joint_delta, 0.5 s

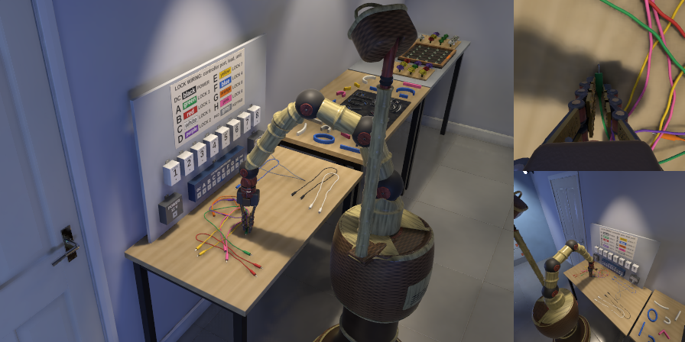R joints -26 24 37 89 11 31 -111, 512 269 29, -6 8 -99, 79 61 0, 11. Torso joints 239. Base. Camera -832 1452 1453, 62 -57 -54, -67 -74 1

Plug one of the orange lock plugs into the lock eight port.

R507341449594489594705490 B500500500
